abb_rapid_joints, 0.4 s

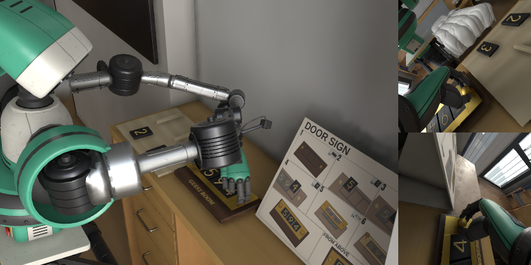R joints 101 13 -114 73 95 -106 172, 502 -117 858, 1 -1 -100, -41 -91 0, 17, tips 16 31 124, 24 64 125, 6 63 125, -10 43 56, -22 42 51. L joints 93 8 -105 49 113 -110 -155, 504 97 858, 0 1 -100, 97 -26 -1, 16, tips 15 -32 124, 24 -63 125, 6 -64 125, -10 -43 56, -22 -42 51. Torso joints 242. Base. Camera -96 -971 1701, 41 75 -52, 86 -51 -4
T_ROB_R: MoveAbsJ [100.6,12.7,-113.8,72.7,94.5,-105.6,172.0], vmax, fine, tool0;
T_ROB_R: g_MoveTo 16.9;
T_ROB_R: Set_thumb [16.1,31.2,124.0];
T_ROB_R: Set_index [24.0,63.6,125.5];
T_ROB_R: Set_middle [6.1,62.7,124.8];
T_ROB_R: Set_ring [-10.0,43.0,55.8];
T_ROB_R: Set_little [-21.9,41.8,50.7];
T_ROB_L: MoveAbsJ [93.1,8.3,-105.3,48.5,112.8,-109.6,-154.5], vmax, fine, tool0;
T_ROB_L: g_MoveTo 16.5;
T_ROB_L: Set_thumb [15.3,-32.0,124.0];
T_ROB_L: Set_index [24.0,-62.7,125.2];
T_ROB_L: Set_middle [6.2,-64.3,125.0];
T_ROB_L: Set_ring [-9.8,-42.9,56.1];
T_ROB_L: Set_little [-21.9,-42.3,50.8];
Set_torso [242.1];
Set_base [0.0,0.0,0.0];

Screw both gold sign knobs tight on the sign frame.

T_ROB_R: MoveAbsJ [101.9,13.9,-114.1,76.6,92.1,-104.9,168.6], vmax, fine, tool0;
T_ROB_R: g_MoveTo 18.8;
T_ROB_R: Set_thumb [16.0,30.1,124.0];
T_ROB_R: Set_index [24.0,64.6,125.5];
T_ROB_R: Set_middle [6.1,63.6,124.8];
T_ROB_R: Set_ring [-10.1,43.3,55.7];
T_ROB_R: Set_little [-21.2,41.0,51.4];
T_ROB_L: MoveAbsJ [92.9,9.8,-103.9,49.6,114.4,-108.8,-148.8], vmax, fine, tool0;
T_ROB_L: g_MoveTo 18.6;
T_ROB_L: Set_thumb [15.3,-30.9,124.0];
T_ROB_L: Set_index [23.9,-63.6,125.2];
T_ROB_L: Set_middle [6.3,-65.3,125.0];
T_ROB_L: Set_ring [-9.9,-43.2,56.0];
T_ROB_L: Set_little [-21.2,-41.5,51.4];
Set_base [0.1,-0.2,0.0];
